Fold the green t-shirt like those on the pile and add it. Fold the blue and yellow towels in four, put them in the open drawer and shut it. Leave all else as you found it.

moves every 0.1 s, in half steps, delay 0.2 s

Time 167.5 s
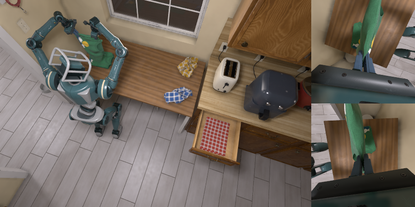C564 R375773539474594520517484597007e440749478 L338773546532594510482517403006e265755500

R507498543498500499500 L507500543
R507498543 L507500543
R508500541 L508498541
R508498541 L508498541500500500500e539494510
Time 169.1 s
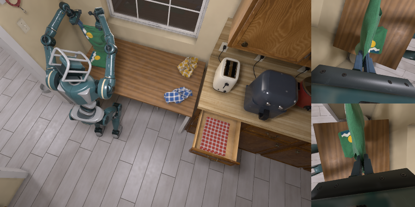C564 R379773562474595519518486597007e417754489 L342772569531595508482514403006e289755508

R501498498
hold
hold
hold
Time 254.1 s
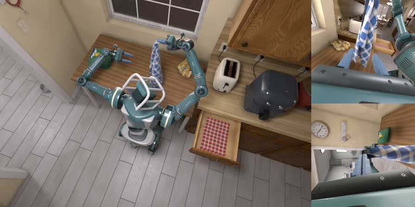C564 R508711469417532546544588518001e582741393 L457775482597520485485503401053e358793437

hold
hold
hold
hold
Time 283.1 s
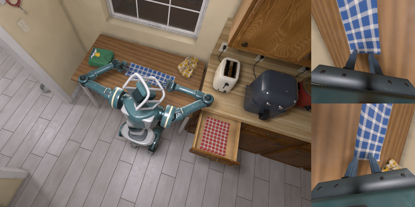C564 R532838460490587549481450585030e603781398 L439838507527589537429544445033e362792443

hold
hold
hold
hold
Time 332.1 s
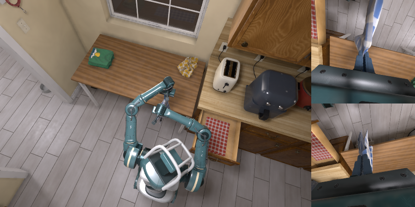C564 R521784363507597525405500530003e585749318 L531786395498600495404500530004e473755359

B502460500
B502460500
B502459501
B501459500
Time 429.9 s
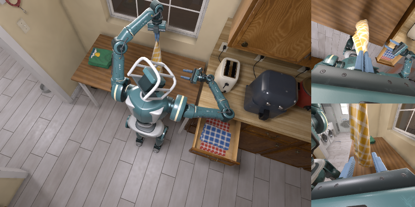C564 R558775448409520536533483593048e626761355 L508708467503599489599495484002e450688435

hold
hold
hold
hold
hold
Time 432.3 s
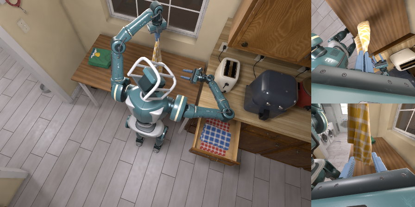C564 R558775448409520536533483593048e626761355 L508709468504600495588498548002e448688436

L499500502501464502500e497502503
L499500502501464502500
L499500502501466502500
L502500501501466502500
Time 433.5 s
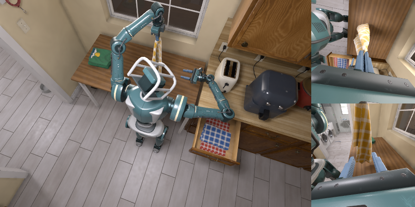C564 R558775448409520536533483593048e626761355 L509709469503600502530497595002e448688435

L502498501501466502500
L502498501501466502500
L502500501502466501500
L499500502502466501500
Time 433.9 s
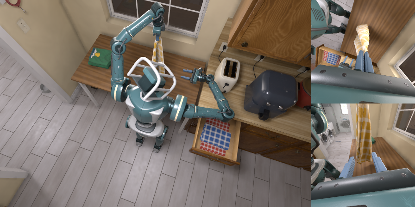C564 R558775448409520536533483593048e626761355 L509709469501600504505496600002e450687433

L498500499502468501500
L500500500502468501500
L502500501502468501500
L502500501500480500500
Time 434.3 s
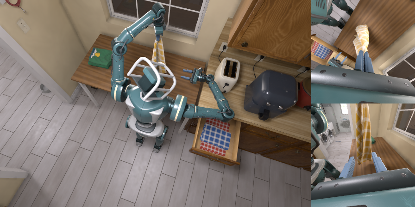C564 R558775448409520536533483593048e626761355 L509709469500600505481495598002e451686431

hold
hold
hold
hold
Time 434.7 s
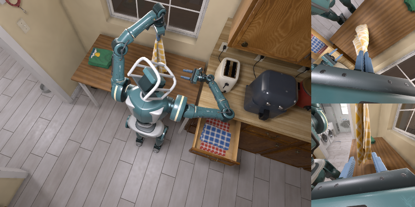C564 R558775448409520536533483593048e626761355 L509709469499600506469494595002e451686431

hold
hold
hold
hold
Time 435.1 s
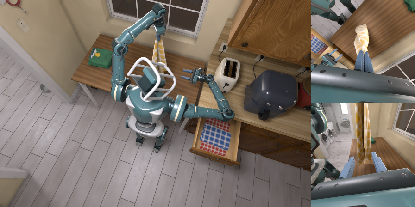C564 R558775448409520536533483593048e626761355 L509709469499600505469494595002e451686431

hold
hold
hold
hold
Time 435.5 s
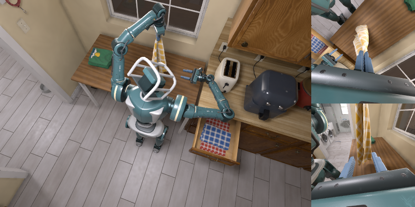C564 R558775448409520536533483593048e626761355 L509709469499600505469494595002e451686431

hold
hold
hold
hold
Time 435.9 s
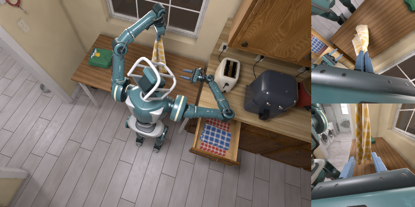C564 R558775448409520536533483593048e626761355 L509709469499600505469494595002e451686431

hold
hold
hold
hold
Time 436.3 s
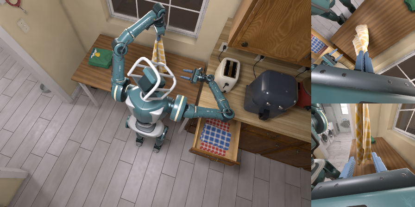C564 R558775448409520536533483593048e626761355 L509709469499600505469494595002e451686431

hold
hold
hold
R489530503496506501500
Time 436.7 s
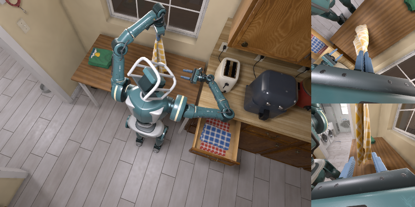C564 R558775448409520536533483593048e626761355 L509709469499600505469494595002e451686431

R476560504491512502497
R470574504491514502500
R472572505491514502500
R474572503491514502500
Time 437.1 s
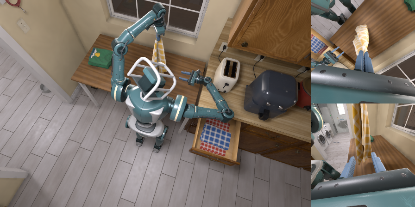C564 R554785449411521541540487591045e626763355 L509709469499600505469494595002e451686431

R474572503491514502500
R472572505491514502500
R472572505491514502496
R472572503491514504500
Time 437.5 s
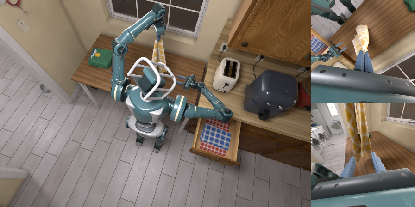C564 R548801450416523549549494587045e626768358 L509709469499600505469494595002e451686431

R476568504491514502500
R485544502494508500500
hold
hold
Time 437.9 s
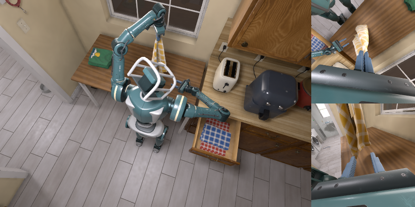C564 R543814450420524555556500583041e625774361 L509709469499600505469494595002e451686431

hold
hold
hold
hold
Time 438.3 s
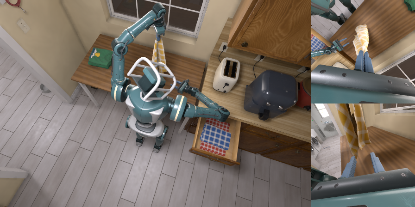C564 R543814450420524555556500583041e625774361 L509709469499600505469494595002e451686431

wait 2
R485502510500504500500
R470506519500508500497
R461506521500508500500
R462506519500508500500
R462506519502508501500
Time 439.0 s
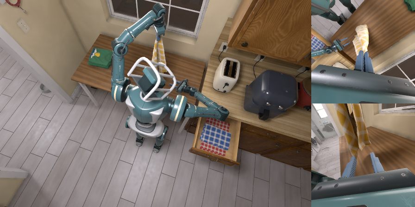C564 R538815454422524558560500580038e624777365 L509709470499600505469494595002e451686431

R464508519502508501497
R467508522500506500500
R471508523
R472508526
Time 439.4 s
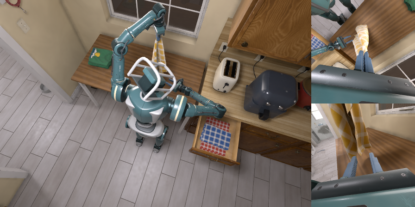C564 R531816457425524562564500577035e622782373 L509709469499600506469494595002e451686431

R471510523
R471510523
R473508522
R484504514
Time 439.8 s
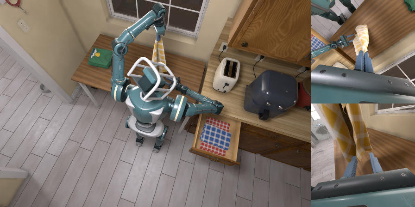C564 R524818463426524562564500577035e619785381 L509709469499600506469494595002e451686431

R495502505
hold
hold
hold
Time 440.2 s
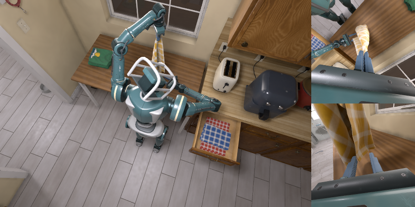C564 R522819465426524562564500577035e618786384 L509709469499600505469494595002e451686431

hold
hold
hold
hold
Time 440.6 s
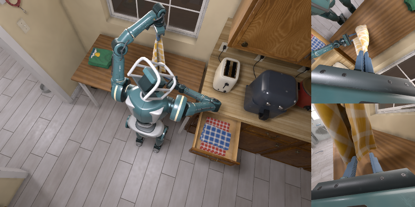C564 R522819465426524562564500577035e618786384 L509709469499600505469494595002e451686431

hold
hold
hold
hold
hold
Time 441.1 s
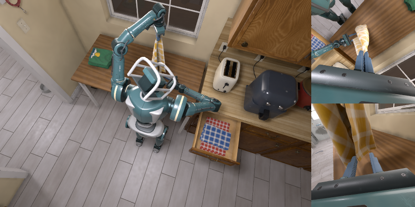C564 R522819465426524562564500577035e618786384 L509709469499600505469494595002e451686431

hold
hold
hold
hold
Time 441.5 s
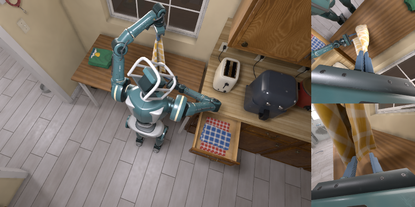C564 R522819465426524562564500577035e618786384 L509709469499600505469494595002e451686431

hold
R502498494
R503498488
R506498487
R503500488500498500500
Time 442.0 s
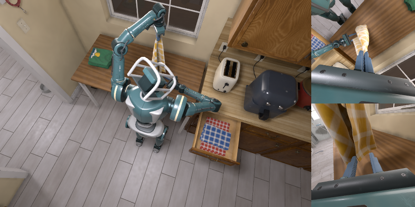C564 R522819463426524562564500577035e619785383 L509709469499600505469495595002e451686431

R496500491
R491502494
hold
hold
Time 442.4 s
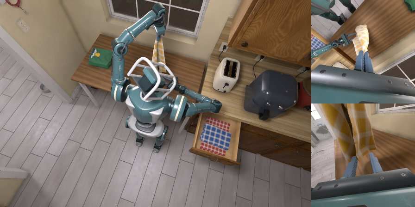C564 R522819462425524562564500577035e619785382 L509709469499600505469494595002e451686431

hold
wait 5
R508496492500506500500
R515494483500512500500
R520494480500516500500e505510458
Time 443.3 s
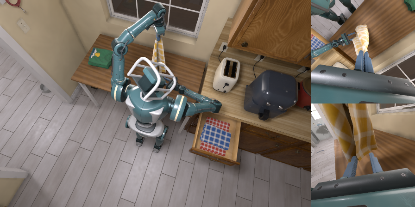C564 R522818461427524564566500575035e619786381 L509709470499600505469495595002e451686431

R519496482500514500503e501514459
R519496482500514500500e502510461
R517494482500514500500
R517494482500514500500
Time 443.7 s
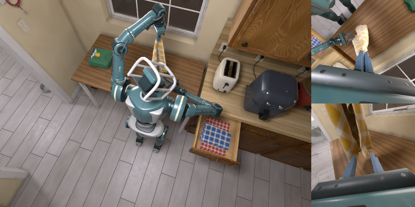C564 R526817457433524570573500569038e620788372 L509709469499600505469495595002e451686431

R517494484500514500500
R511496490
hold
hold
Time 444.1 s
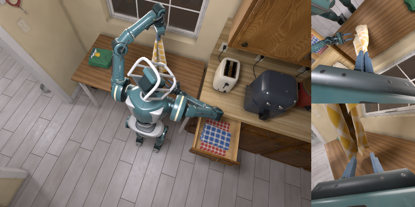C564 R529816454440524576578500562038e620788367 L509709469499600505469494595002e451686431

hold
hold
hold
hold
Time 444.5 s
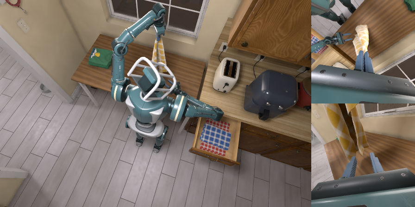C564 R529816454440524576578500562038e620788367 L509709469499600505469494595002e451686431

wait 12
R493502502
R486504505
R484504506
R483502508
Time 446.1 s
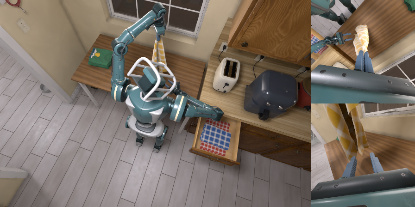C564 R528816454440524576578500562038e620789368 L509709469499600505469494595002e451686431

R484502512502500499500
R486504515
R488504515500500500500
R488504515
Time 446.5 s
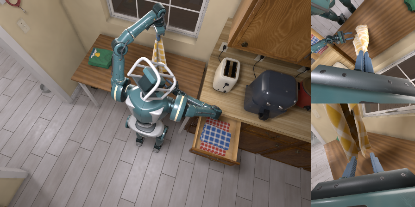C564 R525817456440524576578499562038e618792372 L509709469499600505469494595002e451686431

R487506517
R487504517500500500497
R487504517
R488504515
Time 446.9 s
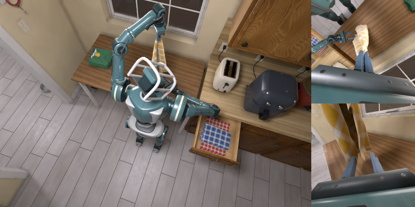C564 R522818460440524576578500562035e616793377 L509709469499600505469494595002e451686431

hold
hold
hold
R500500500500500500464
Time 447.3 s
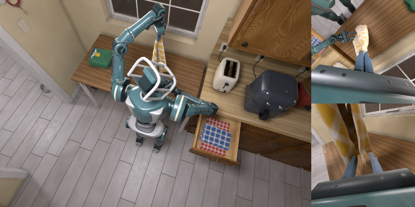C564 R520819462440524576578499562035e615794380 L509709469499600505469494595002e451686431

hold
hold
hold
hold
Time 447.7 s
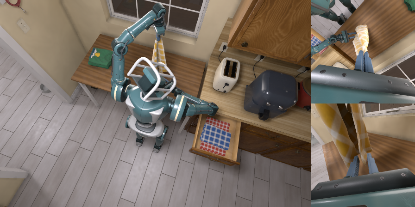C564 R520819462440524576578499562014e615794380 L509709469499600505469494595002e451686431

hold
hold
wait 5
R507494498498494499500 L486498505501512502500
R513488497499486498500 L475498508501526502500
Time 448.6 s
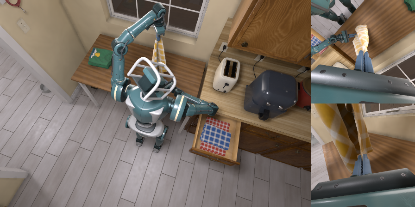C564 R520819462440524576578499562002e615794380 L509709469499600505469494595002e451686431

R516484496499480498500 L468498510501532502500
R514484495499480498500 L468498510501532502500
R514484495499480498500 L471496509499534502500
R516484496499480498500 L470496511499534502500
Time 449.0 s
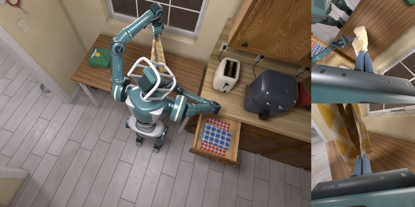C564 R523816462432526569571499570002e620785380 L504708471498600507487493599002e446686432

R516484496499482496500 L470500511501534502500
R514482495499482496500 L471502509502534501500
R512480495499480498500 L471500509500534500500
R514480495499480498500 L471500509500534500500
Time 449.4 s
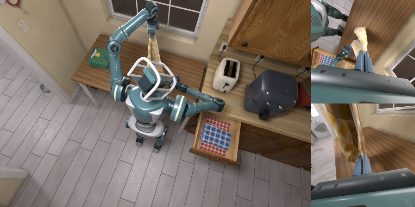C564 R526813461424528559561498579002e623773382 L497708473499600507513493599002e439687434

R514482495499482496500 L472502511499534502500
R514482495499482496500 L473502509499534502500
R511480497498480493500 L473502509502532501500e474504503
R511478497497480489500 L473502507502532501500e472504503
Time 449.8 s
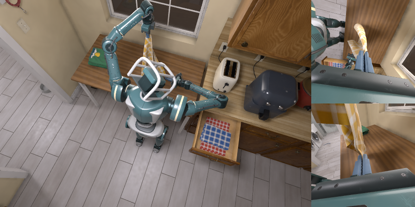C564 R529809460418530548550497587002e624763384 L491708476500600507538494592002e433689437

R511478497497482487500 L473502507502534501500e473506507
R511478497495482486500 L473504509500534500500e473510509
R511480497495482486500 L473504509500534500500
R511478497497482487500 L473504509502534501500
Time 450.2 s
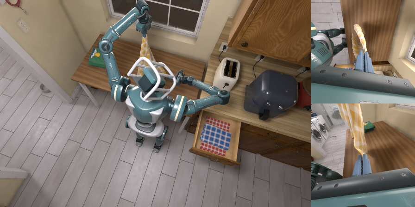C564 R532804459414538535537496593002e623751387 L485709477502600508559493580002e427690438

R511478497497490489500e490452506 L475506508502534501500
R509476496497496489500e492452498 L475506508502534501500
R509476496497500487500e494458492 L475506508500534500500
R509476496497500487500e494464490 L475504510500534500500
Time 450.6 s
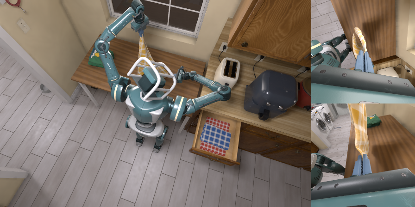C564 R535799458416548526527496596002e621741388 L479710480504600508580492560002e421693440

R509476496497500487500e495466488 L475506510502534501500
R509476496497500487500 L475506508502534501500
R509476496499500487500 L476506506502534501500
R509476498499500487500e492470490 L475506508502534499500
